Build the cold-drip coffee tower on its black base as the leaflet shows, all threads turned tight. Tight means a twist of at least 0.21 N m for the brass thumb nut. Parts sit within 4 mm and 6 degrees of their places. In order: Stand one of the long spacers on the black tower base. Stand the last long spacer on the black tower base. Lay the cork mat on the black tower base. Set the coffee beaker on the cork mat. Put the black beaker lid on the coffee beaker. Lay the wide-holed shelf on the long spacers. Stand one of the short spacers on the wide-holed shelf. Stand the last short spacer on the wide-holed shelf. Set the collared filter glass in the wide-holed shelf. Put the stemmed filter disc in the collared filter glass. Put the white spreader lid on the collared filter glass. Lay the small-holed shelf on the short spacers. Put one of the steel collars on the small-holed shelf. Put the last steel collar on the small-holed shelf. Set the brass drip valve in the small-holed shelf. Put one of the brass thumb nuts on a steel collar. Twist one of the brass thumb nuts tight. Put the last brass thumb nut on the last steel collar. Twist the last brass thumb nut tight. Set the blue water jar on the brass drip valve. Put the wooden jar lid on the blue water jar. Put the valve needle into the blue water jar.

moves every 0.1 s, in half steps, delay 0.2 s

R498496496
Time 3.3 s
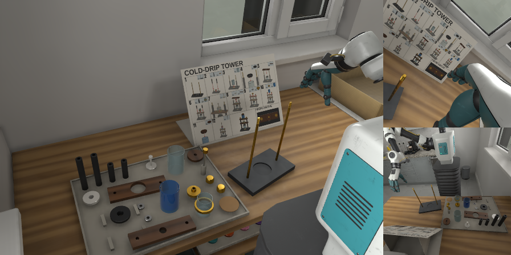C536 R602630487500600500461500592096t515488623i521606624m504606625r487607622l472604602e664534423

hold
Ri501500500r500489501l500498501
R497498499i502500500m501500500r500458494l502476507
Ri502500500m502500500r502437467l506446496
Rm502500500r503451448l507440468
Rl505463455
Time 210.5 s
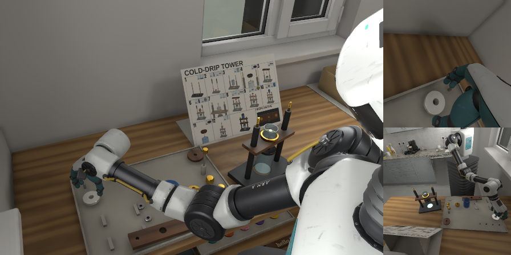C536 R427686428500600499411501546064t515507624i524586626m507586625r490540566l479539560e514643373

hold
hold
hold
hold
R502496499
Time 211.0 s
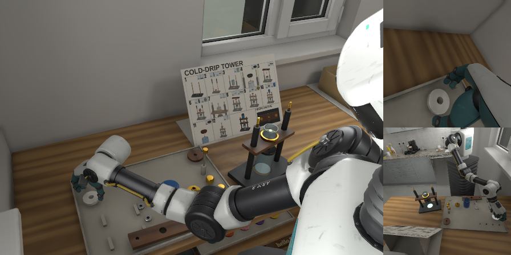C536 R427690429500600500411500546064t515507624i524586626m507586625r490540566l479539560e514643373

hold
R502496499
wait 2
R502498499
R502502499502502499500
R501506497
R498508496
R499508498
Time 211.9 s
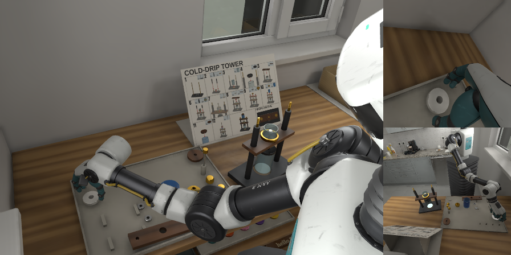C536 R427690429500600500412500547064t515507624i524586626m507586625r490540566l479539560e515643373

R502508499
R502506499
R501508497
R501508497
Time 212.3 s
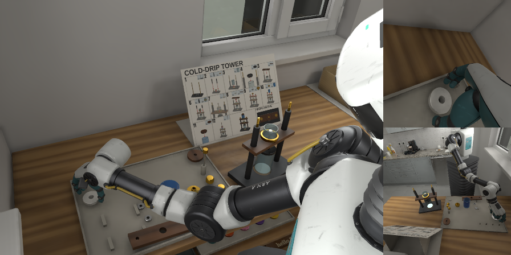C536 R427693429500600500412500547064t515507624i524586626m507586625r490540566l479539560e514643373

R501508497
R501504497
hold
hold
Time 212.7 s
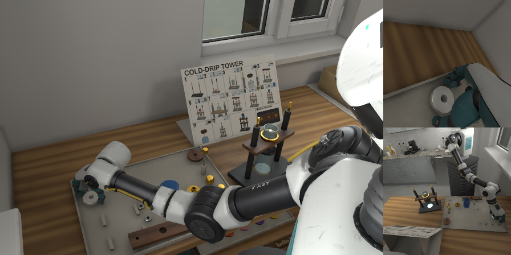C536 R427695429500600500412500547064t515507624i524586626m507586625r490540566l479539560e514643373

Rt500507500i500495500m500494500
Rt500513500i500489500m500488500
Ri500489500m500488500
Rt500503500i500499500m500499500
Rt500507499i500499499m500499499r500500498l500500498
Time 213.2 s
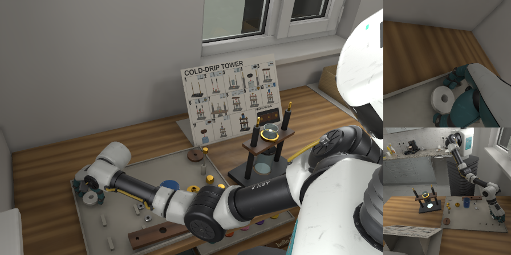C536 R427695429500600500412500547052t515513624i524581626m507580625r490540566l479539560e514643373

Rt501512498i499497499m500497498r500500497l501500497
Rt501510499
Rt501510499i499493500m499493499r500500497l501501497
Rr500500497
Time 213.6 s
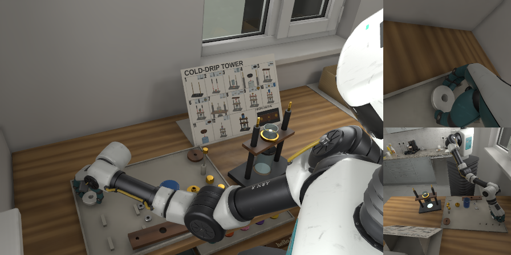C536 R427695429500600500412500547046t515517624i524579625m507578625r490540564l479539558e514643373

Rr500500497l500500498
Rt500511499i500494499r500500497l500500498
hold
R501486497t500512498r500501497l500501498
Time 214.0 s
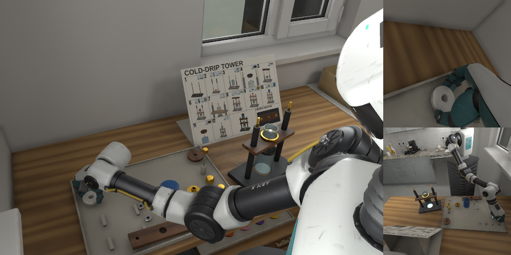C536 R427695429500600500412500547045t515517624i523578626m506577625r490540561l479540555e514643373

R501470497
R508444498
R519420502r499501499l500501499
R535404503
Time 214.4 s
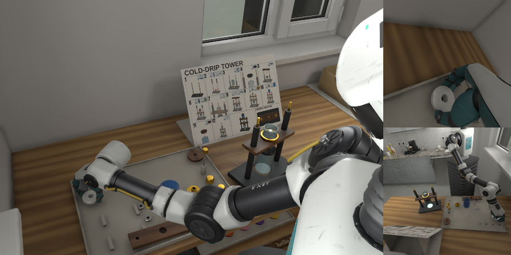C536 R427693429500600500412500547045t515517624i524578625m506577625r490541557l479541552e514643373

R550400507
R563402507m501495499r500501499l500500499
R569402509
R571404509
